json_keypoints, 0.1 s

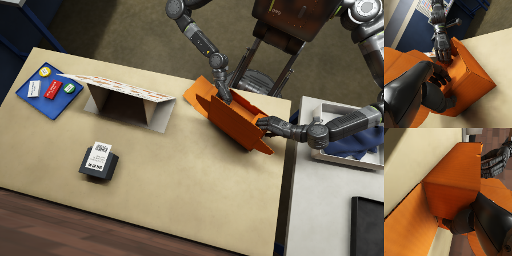R 460 -64 830, 76 -7 -64, 10 100 0, 0, tips 13 39 123, 20 52 125, 4 50 125, -12 50 121, -27 51 109. L 454 165 881, 26 -33 -91, 20 94 -28, 35, tips 15 -24 124, 21 -74 125, 4 -74 125, -12 -74 122, -27 -76 109. Base. Camera 866 85 1818, -26 -19 -95, -54 84 -2
{"right": {"points": [367.8, -55.0, 906.6, 458.7, -73.9, 829.9, 460.6, -54.0, 829.9], "thumb": [13.4, 39.5, 123.3], "index": [20.3, 51.5, 125.4], "middle": [4.1, 50.4, 124.5], "ring": [-12.4, 49.6, 120.6], "little": [-26.8, 50.8, 108.5]}, "left": {"points": [422.7, 204.1, 989.6, 459.5, 190.4, 873.0, 448.6, 138.8, 888.5], "thumb": [15.0, -24.2, 123.6], "index": [21.1, -74.5, 125.1], "middle": [3.9, -73.8, 124.8], "ring": [-12.4, -74.3, 121.7], "little": [-27.5, -76.1, 109.3]}, "base": [0.0, 0.0, 0.000]}

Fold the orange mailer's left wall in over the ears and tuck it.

{"right": {"points": [365.3, -56.2, 898.3, 458.9, -75.0, 825.0, 460.8, -55.1, 825.0], "thumb": [16.9, 75.5, 103.3], "index": [19.2, 29.6, 114.3], "middle": [5.0, 38.5, 116.7], "ring": [-11.5, 45.0, 118.0], "little": [-26.8, 50.6, 108.4]}, "left": {"points": [417.2, 197.1, 978.6, 461.0, 184.9, 865.8, 453.4, 146.6, 874.1], "thumb": [16.0, -33.2, 121.6], "index": [21.1, -66.8, 123.5], "middle": [3.9, -70.8, 123.8], "ring": [-12.4, -69.3, 121.7], "little": [-27.5, -71.1, 109.3]}, "base": [0.0, 0.1, 0.000]}
